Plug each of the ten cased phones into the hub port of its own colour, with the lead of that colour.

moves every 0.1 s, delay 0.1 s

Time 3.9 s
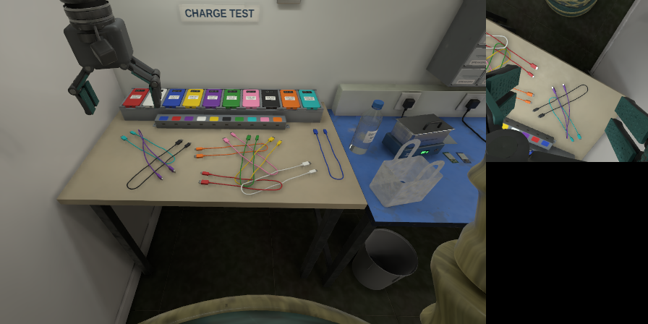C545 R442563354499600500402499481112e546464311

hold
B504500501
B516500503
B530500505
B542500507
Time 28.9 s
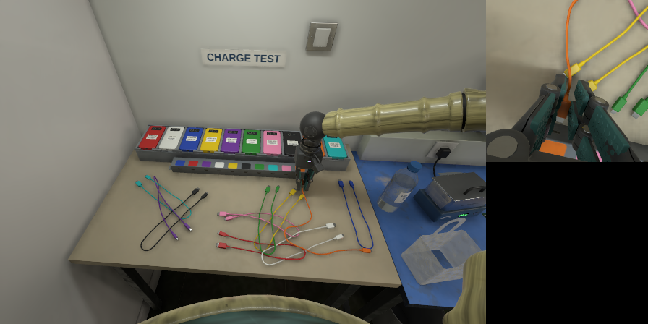C545 R554663388499599489400500508014e645555335

Re499500501
R500499501
hold
hold
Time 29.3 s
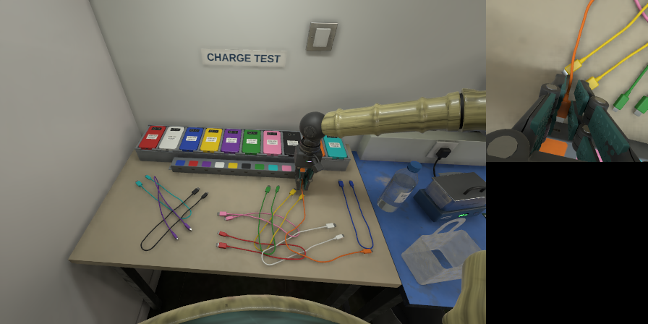C545 R554663389499599489400500508014e645555336

hold
hold
hold
R499499500
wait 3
R500500502
R500501505
R500501506
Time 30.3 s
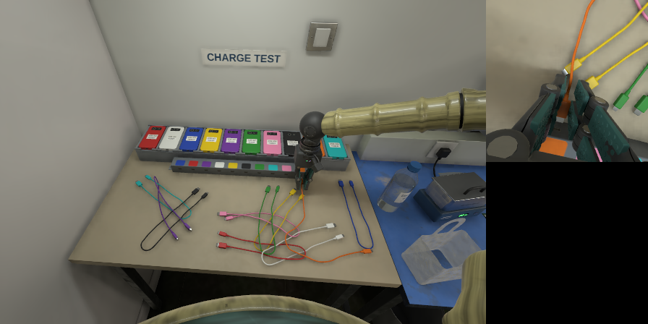C545 R554663390499599489400500508014e645555336

R500500506
R499499505
R499499504
R500500504
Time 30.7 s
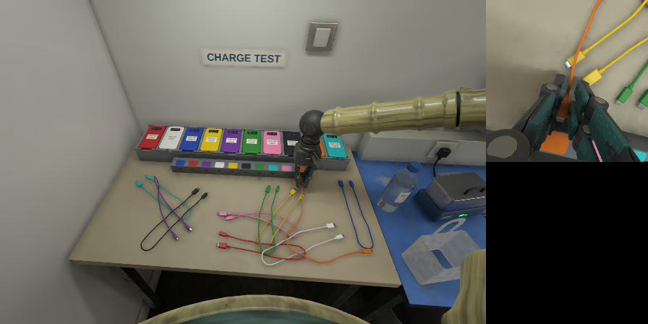C545 R554663393499599489400500508014e643555337

R500500505
R500499507
R501500510
hold
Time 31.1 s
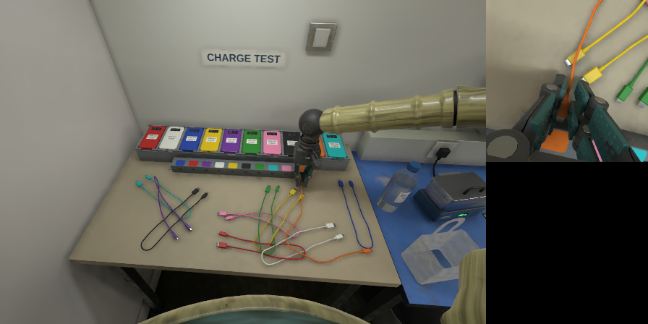C545 R554663394499599487400500508014e643555338

hold
R500500508
hold
R500500509
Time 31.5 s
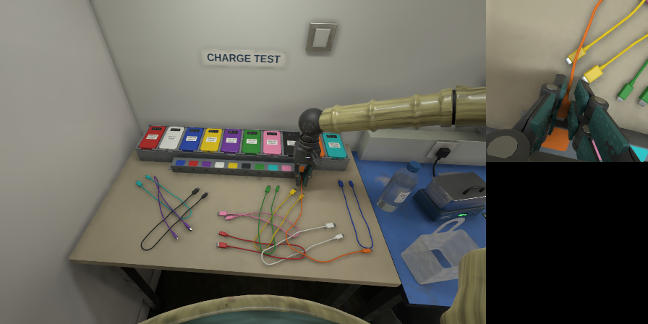C545 R554663394499599487400500508014e642554339

R501500514
R501500519e496502504
R502500520e497502503
Re499501501
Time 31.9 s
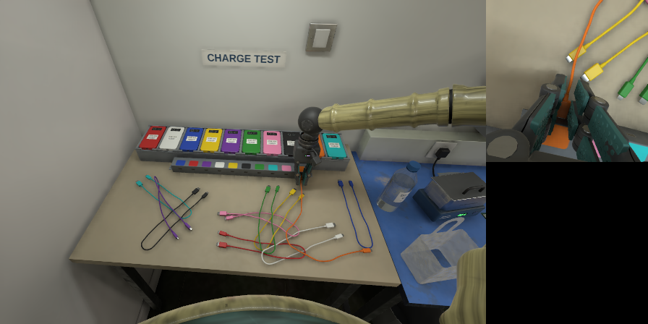C545 R555663396499599485400500508014e642555340

R501501509
R500500503505500500512
R500500501
hold
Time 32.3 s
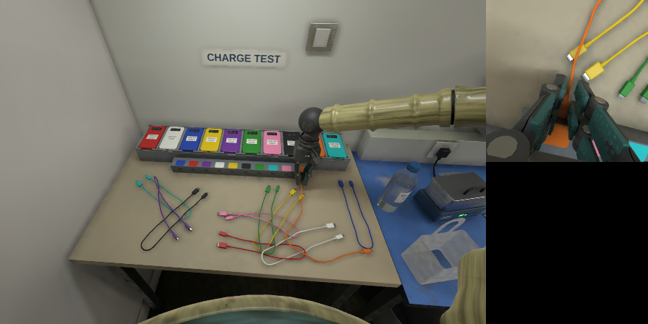C545 R554663395499599487400500508018e642555338

hold
hold
hold
hold
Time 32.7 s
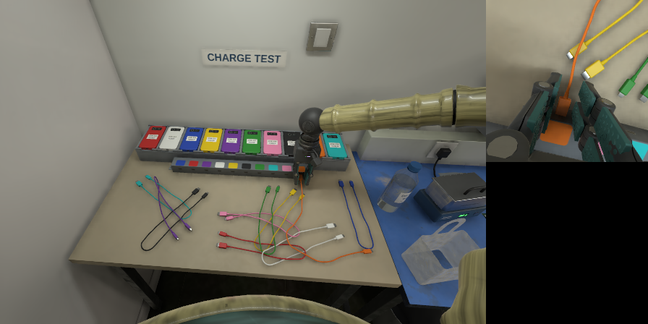C545 R555663395499599489400500508027e643555338

hold
hold
R500491500
R500481500
R499468499500501500500e504491493
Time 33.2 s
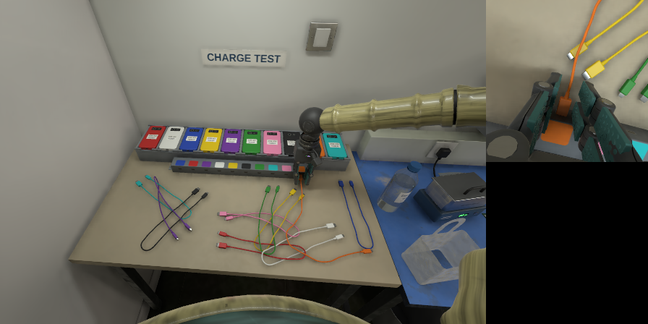C545 R555662395499599489400500508027e643554337

R500460497500503499533e508489489
R505460488499509499500e516490481
R511466477499516500500
R518484465500522500500
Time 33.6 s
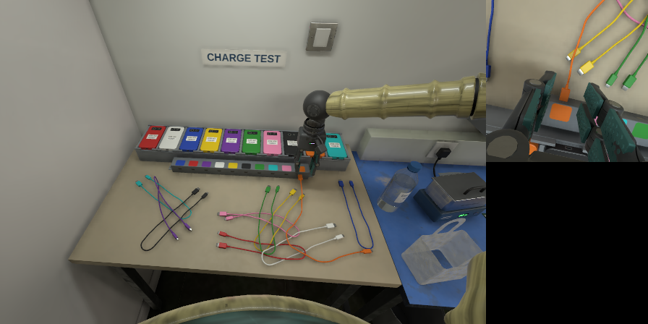C545 R556647393499599489401500514052e648550332

R522499457500525500500
R522507454499527500500e537523456
R522508454499529500500
R523509454499531500500
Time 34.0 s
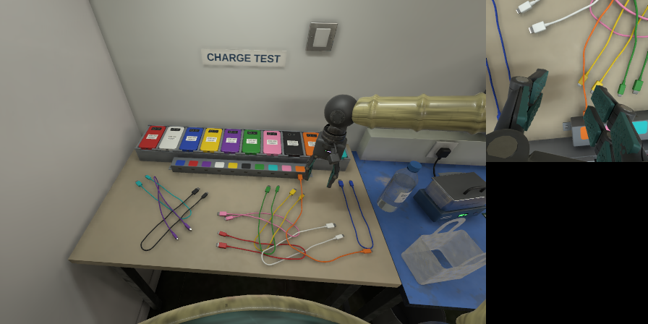C545 R564643376494599491413500549060e662554314

R523508455499531500500
R522508455499531500500
R522508455499530500500
R521509456500527500500
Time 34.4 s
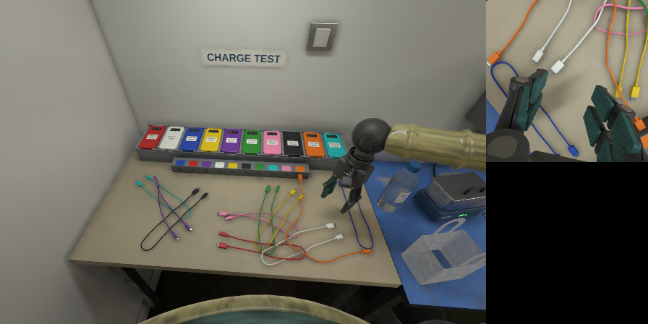C545 R575647356490599494445499583060e676570290

R521510457500525499500e514548435
R520512459499522499500e508543437
R519513462499518499500e503537440
R515512470499511500500
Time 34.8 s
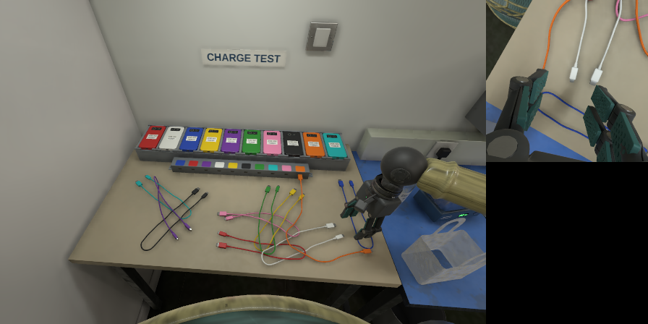C545 R584652338488599498480499598060e682591261

R510510479499506500500
R505505490
hold
hold
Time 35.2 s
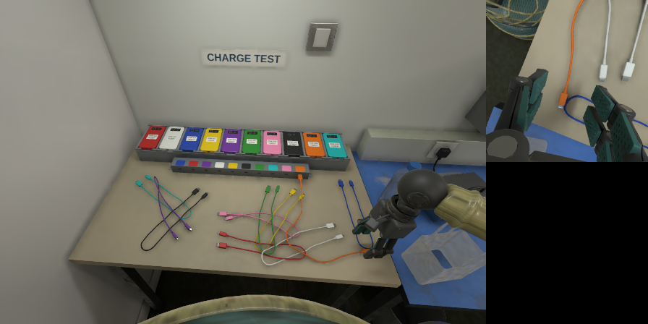C545 R589656328487599499492500600060e682600245

hold
Re501493503
Re502488503
Re502484504
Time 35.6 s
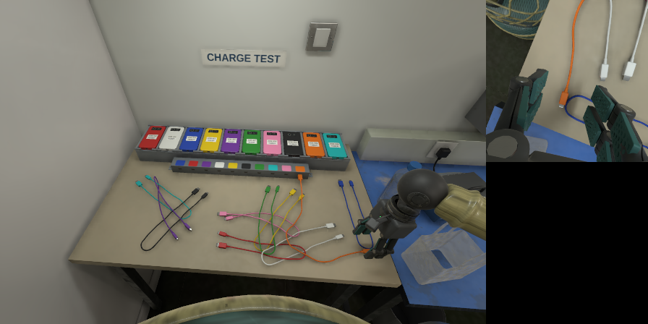C545 R589656328488599499492500600060e682597246

Re502485503
Re502487502
Re502487502
Re502487502
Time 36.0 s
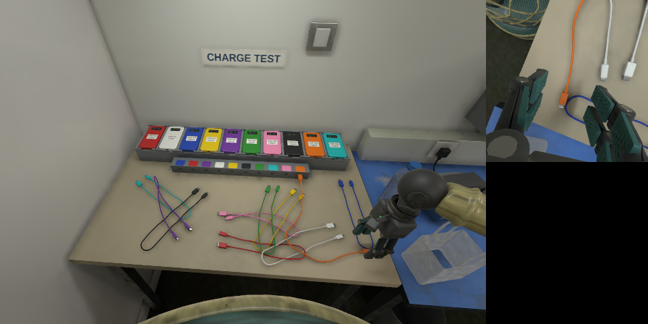C545 R589656328488599499492500600060e683591247

Re501488503
Re501488503
R499500500e501489503
Re501489503
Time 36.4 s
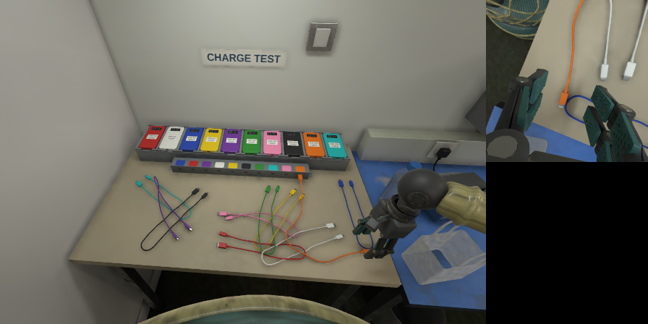C545 R589656328488599499492500600060e683587248

Re501490502
Re500491503
Re500491503
Re501489502
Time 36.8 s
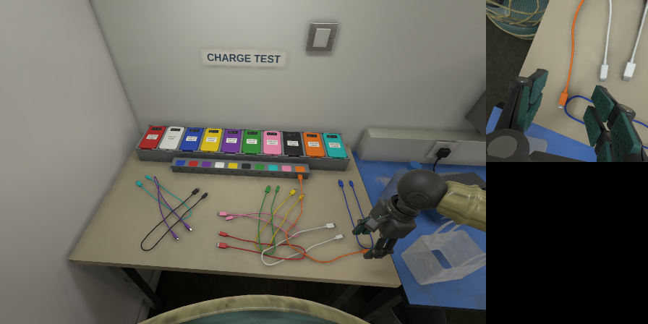C545 R589656328488599499492500600060e684583249

hold
Re501492502
Re501489504
hold
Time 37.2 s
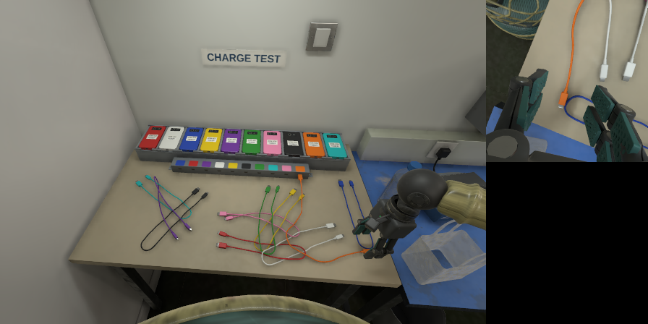C545 R589656328488599499492500600060e684579250

hold
hold
hold
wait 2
Re500477505
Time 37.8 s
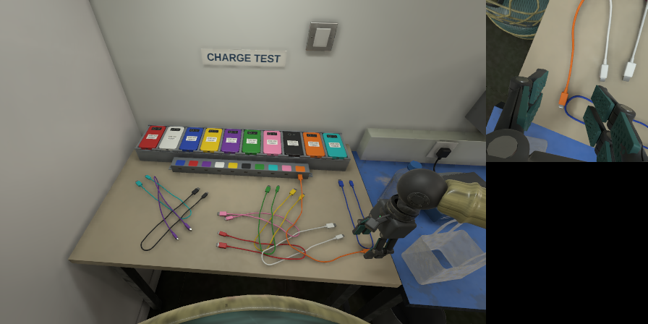C545 R589656328488599499492500600060e684577250

Re499470508
hold
Re498480508
R499501500
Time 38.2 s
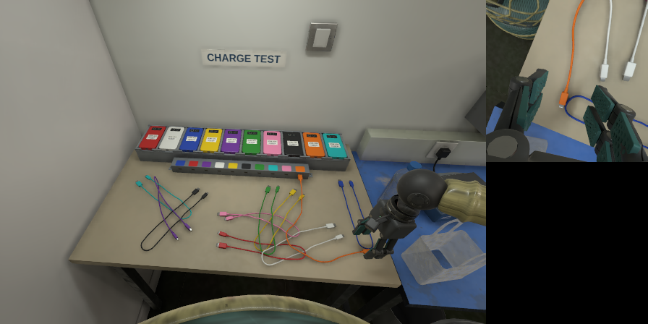C545 R589656328488599499492500600060e684571252

Re499491503
hold
R499499499500501500500e499489502
Re499488502
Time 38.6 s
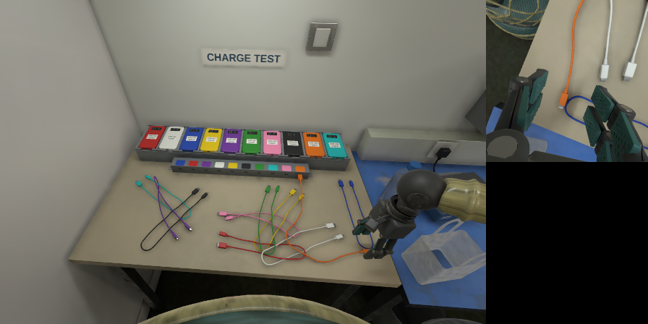C545 R589656328488599499492500600060e683565254

R500500499e499490502
Re499491502
Re498490504
Re498490504
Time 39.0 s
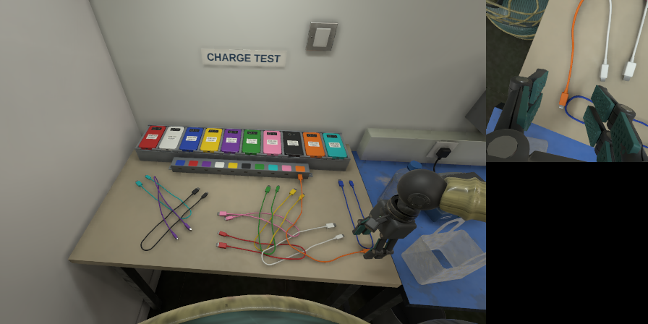C545 R589656328488599499492500600060e682560255

Re499490502
Re498490503
Re498488504
hold
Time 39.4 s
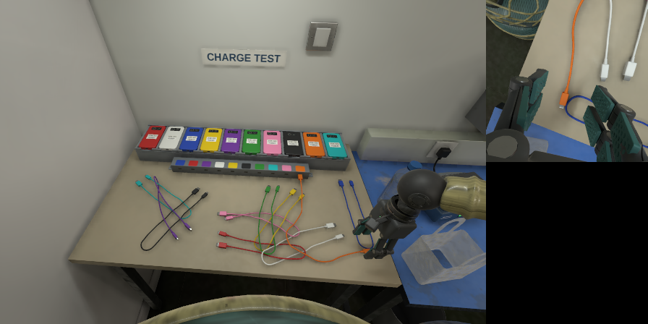C545 R589656328488599499492500600060e682557256

Re498489504
Re497487505
Re497487505
Re497488504
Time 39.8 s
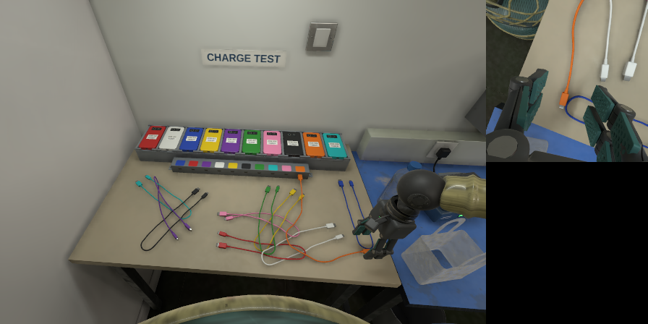C545 R589656328488599499492500600060e681551259

hold
hold
hold
R499501500500500500462
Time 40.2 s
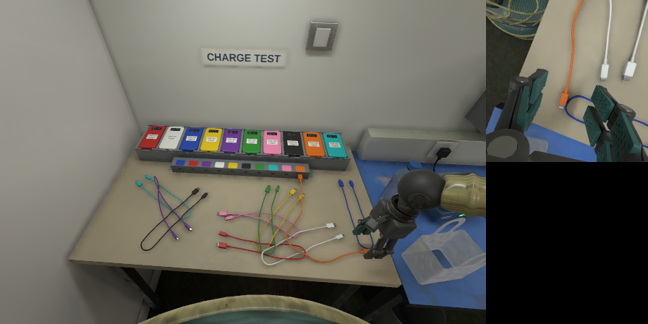C545 R589656328488599499492500600060e680549259

R493506500
R488513500500499500500e503523512
R488522499e504529513
R493527498
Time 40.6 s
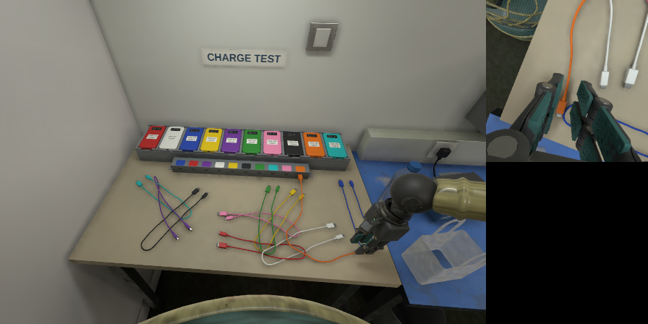C545 R586660328488599499491500600022e681554262

R504521499
R513512500
R514506500
R510504500
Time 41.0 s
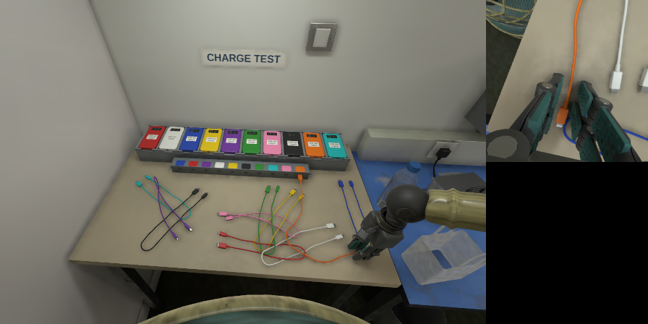C545 R588668328488599499491500600022e681559264

R506505501500500500478
hold
hold
hold
